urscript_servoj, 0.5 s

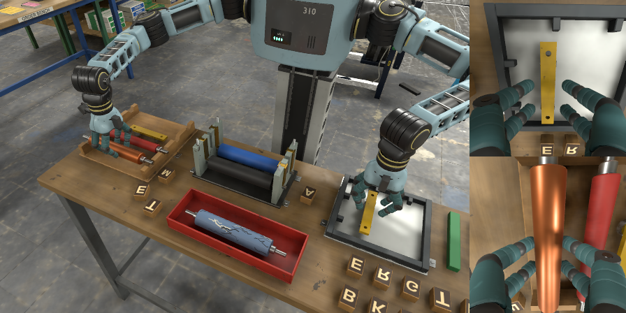R joints 72 46 -72 63 -103 89 14, 574 -364 875, 0 0 -100, -100 -1 0, 28, tips 19 -21 130, 19 23 131, -19 23 131, -19 -22 131. L joints 66 71 -73 105 -99 86 125, 451 341 879, 0 0 -100, -2 100 0, 34, tips 19 25 131, 19 -25 131, -19 -25 131, -19 25 131. Torso joints 679. Base. Camera 1025 273 1469, -65 -35 -67, -46 89 -1
servoj([1.2577, 0.8110, -1.2586, 1.1061, -1.7983, 1.5455, 0.2496]) # right
rq_move(190) # right
set_thumb([0.019, -0.021, 0.130]) # right
set_index([0.019, 0.023, 0.131]) # right
set_middle([-0.019, 0.023, 0.131]) # right
set_ring([-0.019, -0.022, 0.131]) # right
servoj([1.1471, 1.2345, -1.2800, 1.8390, -1.7366, 1.4986, 2.1830]) # left
rq_move(178) # left
set_thumb([0.019, 0.025, 0.131]) # left
set_index([0.019, -0.025, 0.131]) # left
set_middle([-0.019, -0.025, 0.131]) # left
set_ring([-0.019, 0.025, 0.131]) # left
set_torso([0.679])
set_base([0.000, 0.000, 0.0000])

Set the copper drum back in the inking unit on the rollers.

servoj([1.3511, 0.8346, -1.2293, 1.2583, -1.7749, 1.6945, 0.3788]) # right
rq_move(223) # right
set_thumb([0.019, 0.013, 0.110]) # right
set_index([0.019, -0.027, 0.094]) # right
set_middle([-0.019, -0.026, 0.094]) # right
set_ring([-0.019, 0.026, 0.096]) # right
servoj([1.1461, 1.2365, -1.2802, 1.8402, -1.7365, 1.4967, 2.1825]) # left
set_thumb([0.018, 0.025, 0.131]) # left
set_ring([-0.019, 0.024, 0.131]) # left
